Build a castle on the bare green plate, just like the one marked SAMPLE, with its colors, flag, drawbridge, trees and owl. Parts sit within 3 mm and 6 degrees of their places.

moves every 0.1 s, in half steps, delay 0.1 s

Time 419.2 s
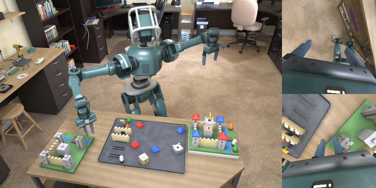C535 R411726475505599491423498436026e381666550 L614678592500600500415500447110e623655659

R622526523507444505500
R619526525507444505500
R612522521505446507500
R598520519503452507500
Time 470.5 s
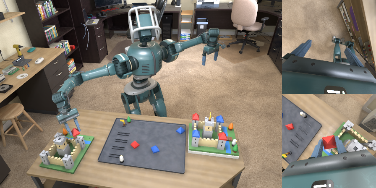C535 R389710461527587458416500446039e379676557 L614678592500600500416500447110e623656660

R381496451500566502500
R385500454498564502500
R398510460498558502500
R415524467500550502500
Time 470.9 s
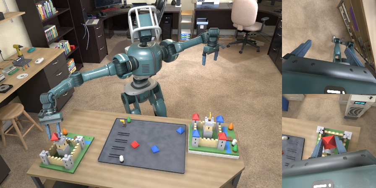C535 R364708451504587451400500491039e382673549 L614678592500600500415500447110e623656660

R430554474500542502500
R443580479500534502500
R464578485500520502500
R485558491500508502500
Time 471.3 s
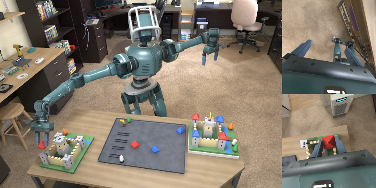C535 R348718446488587451403500523040e386671541 L614678592500600500415500447110e623656660

R499530496500502502500
hold
hold
hold
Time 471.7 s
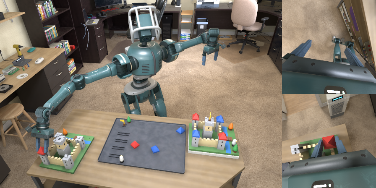C535 R346725445486586452404499527039e388672538 L614678592500600500416500447110e623656660

hold
hold
R502502500
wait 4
R498500500502500500500
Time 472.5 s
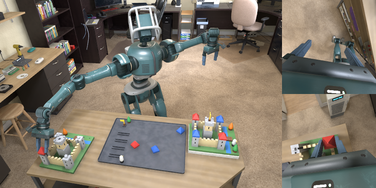C535 R346726445486586452404499527039e388672538 L614678592500600500415500447110e623656659

R498504502
R500508500502502500500
R500512500
R500512500
